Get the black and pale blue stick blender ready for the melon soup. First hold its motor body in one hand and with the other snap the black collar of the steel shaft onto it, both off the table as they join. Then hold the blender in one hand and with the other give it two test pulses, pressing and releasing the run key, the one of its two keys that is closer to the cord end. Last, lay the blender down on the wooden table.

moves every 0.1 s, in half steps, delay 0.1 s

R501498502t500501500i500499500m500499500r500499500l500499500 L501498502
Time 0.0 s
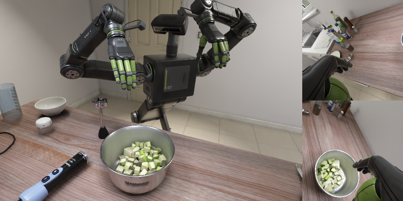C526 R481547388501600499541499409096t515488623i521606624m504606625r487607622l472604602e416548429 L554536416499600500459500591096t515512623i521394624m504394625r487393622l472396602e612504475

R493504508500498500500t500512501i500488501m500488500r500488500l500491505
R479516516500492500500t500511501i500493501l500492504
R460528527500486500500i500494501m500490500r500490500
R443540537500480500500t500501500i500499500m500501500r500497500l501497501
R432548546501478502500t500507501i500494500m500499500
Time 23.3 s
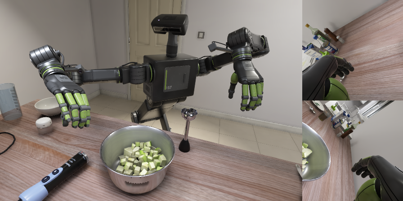C526 R447565347508590458579468447078t515500625i521593625m504593625r488594622l472595607e408565441 L575563384500600499493501600078t515500624i521407626m504407625r488406622l472405607e628528463

R462510501508516507500
R471506502506512506500
R483502503504508502500
R493500504501504502500
hold
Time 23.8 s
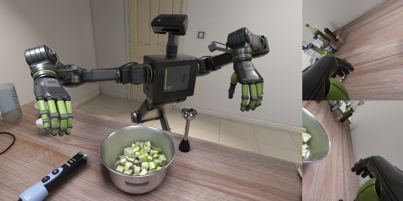C526 R438568346500593463573475437078t515500625i521593625m504593625r488594622l472595607e407565442 L575563384500600500493500600078t515500624i521407626m504407625r488406622l472405607e628528463

R502496503
hold
hold
hold
R500512504504496500500t500503500i500496500m500495501r500496500l500494502 L482500505500502500500
R497528506512494500500 L460502507500506500500
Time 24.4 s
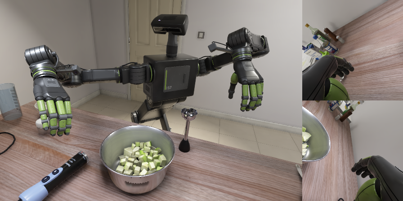C526 R438568347499593463574475437078t515500625i521593625m504593625r488594622l472595607e407565442 L575563384500600500493500600078t515500624i521407626m504407625r488406622l472405607e628528463

R492548507517490502500i500496500m500495500r500496500 L433506508500508500500
R491564508522486502500t500503500i500496500r500497500 L414508510500510500500
R491574508526482501500 L406510512500512500500
R491574508527482503500 L404510513500512500500
R492574509527482503500m500499500 L406510512500512500500
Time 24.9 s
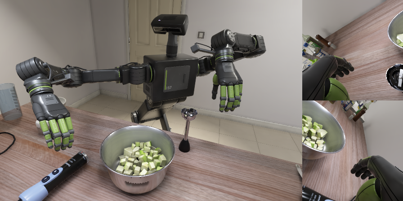C526 R436585348501598481581488443067t515505625i520587625m504587625r488588622l472589609e409565438 L555566386500600500502500600078t515500624i521407626m504407625r488406622l472405607e617526456

R492568509524484502500t500508500i500495500m500497500 L410510512500512500500
R493554508520488502500t500501500i500499500m500499500 L427506509500510500500
R497538506515492503500t500509500i500495500m500497500 L449504508498506501500
R500518504t500497499i501503500m499501500 L476500507498504501500
L494498506
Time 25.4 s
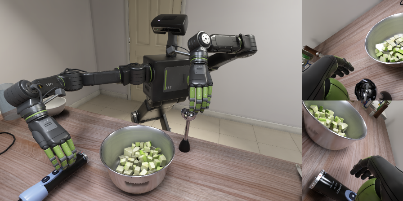C526 R434601350500600500588500452058t515511625i520583626m504585625r488588622l472589609e412566432 L535568388500600500510500599078t515500624i521407626m504407625r488406622l472405607e606526451

Rm500502500 L502498503
R500496504t500498500
hold
R501498502500498500500
R501502502 L496506505
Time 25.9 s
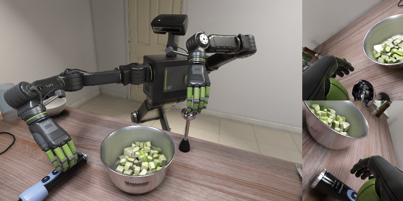C526 R434601350500600500588500452065t515506624i521587625m504587625r488588622l472589609e412566433 L535568388500600500511500599078t515500624i521407626m504407625r488406622l472405607e606526451

R502510503 L489518509500498500500
R501522506 L484532512
R500530509 L485542511e488506491
R500534509 L492546507
R501534506 L499548505
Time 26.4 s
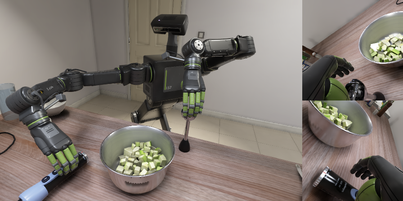C526 R434606351500600500588500452065t515507624i521587625m504587625r488588622l472589609e411566434 L532576390500600500510500599078t515500624i521407626m504407625r488406622l472405607e604527449

R503532505 L502548503
R502532503 L503546501
R502528503 L503544501
R499524503 L502542503
R499514503 L502530503
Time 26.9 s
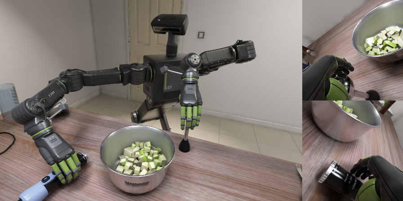C526 R434616351500600500588500452065t515507624i521587625m504587625r488588622l472589609e410566435 L531589390500600500510500599078t515500624i521407626m504407625r488406622l472405607e605533447

R502506503
hold
L502498503
hold
hold
R501496502
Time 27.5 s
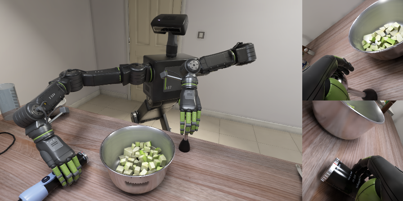C526 R434617351500600500588500452065t515507624i521587625m504587625r488588622l472589609e410566435 L532592390500600500510500599078t515500624i521407626m504407625r488406622l472405607e605533446

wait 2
R501496502t500506500i500495500m500495500r500495500l500494500 Lt500493500i500503499m500505500r500505500l500504502
hold
Ri500495500m500495500r500495500l500494500 Lt500493500i500504500m500505500r500505500
Rt500504500i500495500m500495500r500495500l500494500 Lt500494500i500506500m500505500r500505500l500507501
Rt500504500i500495500m500495500r500495500l500494500 Lt500494500i500507500m500505500r500505500
Rt500504500i500495500m500495500r500495500l500494500 Lt500495500i500505500m500505500r500505500l500506500
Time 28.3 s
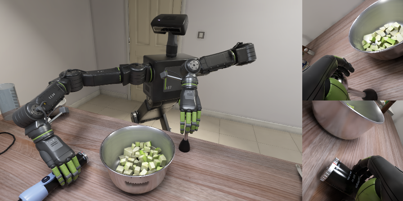C526 R434617351500600500588500452051t515513624i521580626m504580625r488581622l472580609e410566435 L532592390500600500510500599062t515491624i521413625m504414625r488413622l472413609e605533446

Rt500504500i500495500m500495500r500495500l500494500 Lt500496500i500506500m500505500r500505500l500504500
Rt500504500i500495500m500495500r500495500l500494500 Lt500496500i500505500m500505500r500505500l500505500
Rt500504500i500495500m500495500r500495500l500494500 Lt500496500i500505500m500505500r500505500l500505500
Rt500504500i500495500m500495500r500495500l501500500 Lt500496500i500505500m500505500r500505500l500505500
Rt500504500i500494500m500495500r500495500 Lt500497500i500505500m500505500r500505500l500505500
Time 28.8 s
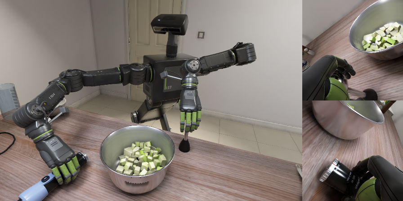C526 R434617351500600500588500452038t515519624i521572626m504572625r488573622l472572609e410566435 L532592390500600500510500599048t515485624i521421625m504422625r488420622l472421609e605533446

Rt500504500i500497500m500495500r500495500 Lt500496500i500505500m500505500r500505500l500505500
Rt500506499i499496499m500498499r500494500l500499500 Li500505500m500505500r500505500l500505500
Rt501523494i499488497m500495498r500497499 Lt500496500i500504500m500505500r500505500l500505500
Rt503537487i499481494m500492497r500494498 Lt500497500i500504500m500505500r500505500l500505500
Rt504540484i499478492m500490496r500493498l500498500 Lt500496500i500504500m500505500r500505500l500505500
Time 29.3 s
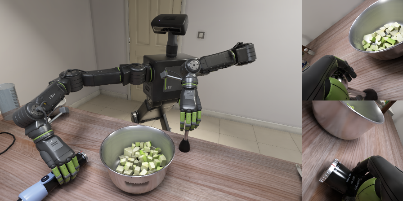C526 R434617351500600500588500452031t515523624i521569625m504569625r488570622l473573609e410566435 L532592390500600500510500599035t515480624i521429625m504430625r488428622l472429609e605533446

Rt504539484i499476492m500488496l500497500 Lt500501500i500504500m500505500r500505500l500505500
Rm500488496 Li500504500m500505500r500501500l500505500
Rr501493498l500497500 Li500504500m500505500r500499500l500505500
Li500504500m500505500l500505500
Li500504500m500505500l500505500
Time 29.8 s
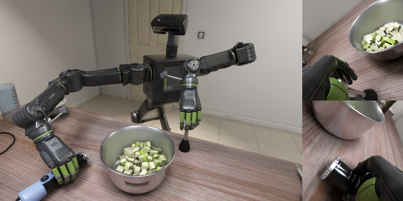C526 R434618351500600500588500452028t516525624i520569625m504568625r487569622l472571609e410566435 L531592390500600500510500599029t515480624i521435625m504437625r488431622l472437609e606533446

Li500504500m500505500l501506500
Li500505500m500505500l501506500
Li500505500m500505500l500506500
Rt501537485i500475492l501497500 Li500505500m500499500
Li500505500
